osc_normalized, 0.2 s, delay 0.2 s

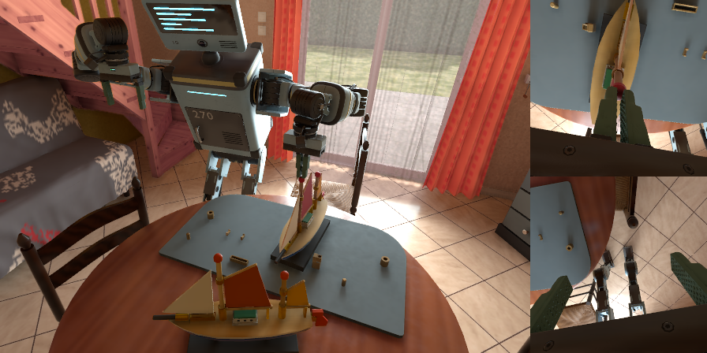R 473 -117 462, 0 0 -100, 0 -100 0, 110. L 465 460 312, 3 1 -100, -16 -99 -2, 6. Base. Camera 1269 603 779, -82 -26 -51, -31 95 1

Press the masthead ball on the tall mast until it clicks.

[0.000, 0.000, 0.000, 0.000, 0.000, 0.000, -1.00, 0.003, -0.018, 0.162, 0.000, 0.000, 0.000, 0.86, 0.000, 0.000, 0.000]
